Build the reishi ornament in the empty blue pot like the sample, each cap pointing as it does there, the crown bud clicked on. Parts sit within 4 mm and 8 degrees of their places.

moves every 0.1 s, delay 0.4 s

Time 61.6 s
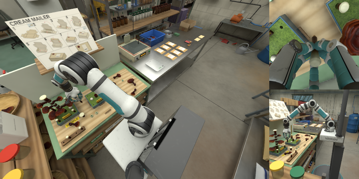C555 R377678355500600500433500575009t500489646i512497646m508511647r492511646l489497647e452560317

R502500508
hold
Rm485481484l523506484
hold
hold
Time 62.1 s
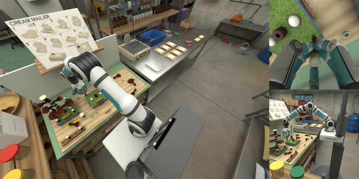C555 R379681372500600500433500575009t500489646i512497646m508511647r492511646l489497647e452565324

R502501499501500500500
R502504499503500501500
R502506499
R502507499
R502507500
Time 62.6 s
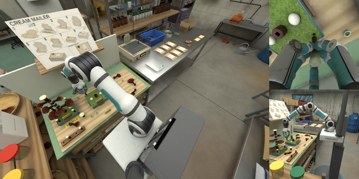C555 R380681372500600500433500575009t500489646i512497646m508511647r492511646l489497647e452565324

R502507500
R501507500
R501506500
hold
hold
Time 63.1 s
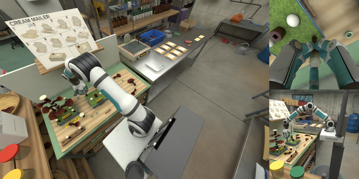C555 R380685372500600503433498575009t500489646i512497646m508511647r492511646l489497647e451565324

hold
R501500500t500508495i489503493m492490493r507491493l512503493
R501501500t500501500i499500500m500499500r500499500l501500500
Rt500499500i501500500m500501500r500501500l499500500
Rm500501500r500501500
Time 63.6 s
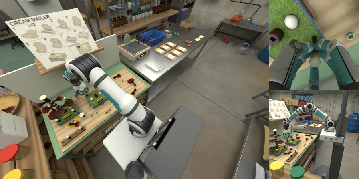C555 R380687372499600503433498575009t500489646i512497646m508511647r492511646l489497647e451566324

Rt500500499i500500499m500500499l500500499
Rt500499499i501500499m500500499r500501499l499500499
Rt500495499i504498499m503503499r497504499l495498499
Rt500490499i509497499m505507499r495508499l490496499
Rt500489500i510496500m506509500r494509500l489496500
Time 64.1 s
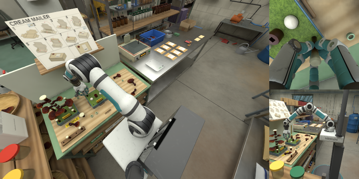C555 R380688372499600503433498575014t500487647i514496647m510513647r491512647l487496647e450567324

Ri506497501m504506501r496505501l492497501
Rt500497501m501502501l496499501
Rl499500500
hold
hold
R502494500
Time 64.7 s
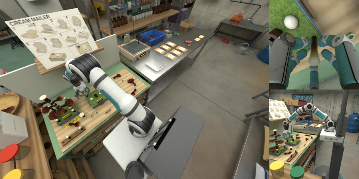C555 R380688372499600503433498575035t500475646i524492646m515521647r485520646l476492647e450567324

R502487500t500499500i501500500m501501500r500501500l499500500
R502476497t500495500i505499500m503504500r498504500l495498500
R502470492t500493500i507498500m504506500r496506500l493498500
R504473478
R505482464r498503500
R506492453499500500500m501501500
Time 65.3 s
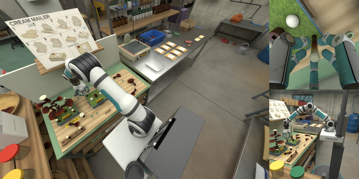C555 R380683372499600503433498575036t500474647i525492646m515521647r485521647l475492646e452564323

R507499448
R508504446
R508506446
R508507447499500499500
R508508447
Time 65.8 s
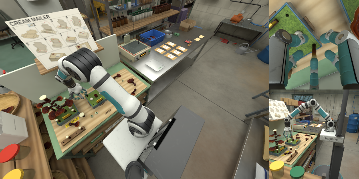C555 R382675352499600502433498575048t500468647i530490647m518526647r481526647l469490647e457554312

R509509447498500500500
R509509447
R509511448
R508515449
R507519455499500500500
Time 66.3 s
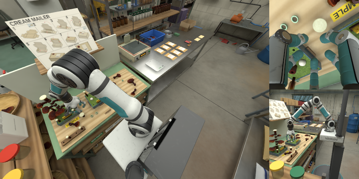C555 R385680323500600501433499575048t500468647i530490647m519526647r481526647l469490647e458549301

R506522462
R504519474
R503513485499500500500
R502505493
R502501498
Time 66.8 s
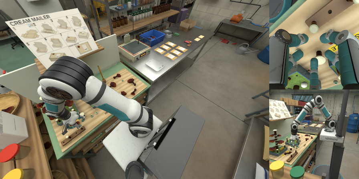C555 R388689298500600501434499575048t500468647i530490647m519526647r481526647l469490647e455549291

hold
hold
R501502501t500501500i499500500m499498500r501499500l501500500
R501506501t500505500i496502500m497495500r503496500l505501500
R501511501i495502500
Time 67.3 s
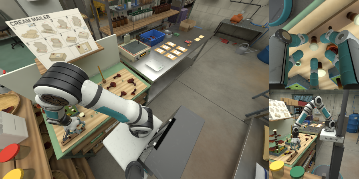C555 R389693293500600500434500575048t500468647i530490647m519526647r481526647l469490647e453551289

R502514501t500505500m497495500r503496500l505501500
R502513500t500505500i495501500m496495500r503495500l505502500
R501508500t500505500i495501500m496495500l505502500
R501504500t500505500i495501500m496495500r503495500l505502500
Rt500505500i495502500m496495500r503495500l505502500
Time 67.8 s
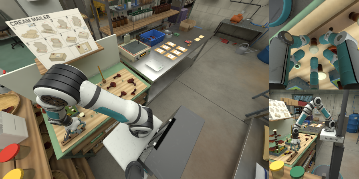C555 R389697294500600500434500575038t500473647i526492647m516521647r484522647l474491647e450553290

Rt500505500i495502500m496495500r503495500l505502500
Rt500505500i495502500m496495500r504495500l505502500
Rt500505500i495502500m496495499r504495500l505502500
Rt500505500i495502500m496494499r504495500l505502500
Rt500505500i495502500m496495499r504495499l506502500
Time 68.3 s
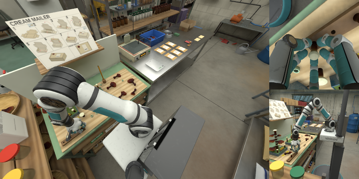C555 R389700294500600500434500575022t500481647i520493647m510515647r488516647l480494647e449555290

Rt500500499i494502499m500499499r504495499l506502499
Rt500500499i494502500r501499499l501500499
Rt500505498i496501498m496494497r504495497l506502497
Rt500512495i488504492m490487492r508488492l514504492
Rt500517491i480506485m486481486r513482486l522507486
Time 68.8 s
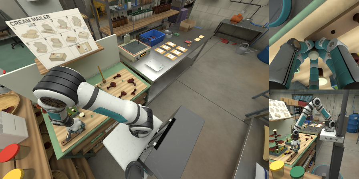C555 R389700294500600500434500575012t500485648i514496647m508511648r492511648l486496648e449555290

R502498500t500518489i477507483m484479483r514480483l524508484
R502492500i478507484
R502485501i479507485
R505477506500499500500
R509471514500497500500
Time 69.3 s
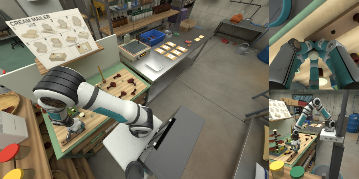C555 R389700294500600500434500575009t500486647i512496646m507509647r493510647l487496647e449555290

R517473527500494500500
R525480539500492500500
R529488545500491500500
R530493547500491500500
R530497547500491499500
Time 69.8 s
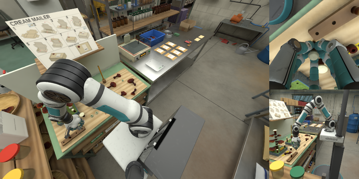C555 R393688300500600500430500572008t500487647i512497646m507509647r493510647l488496647e458547292

R530498547501491499500
R531498546501491500500
R531498546501491500500
R531499547501491500500
R529499547501491500500
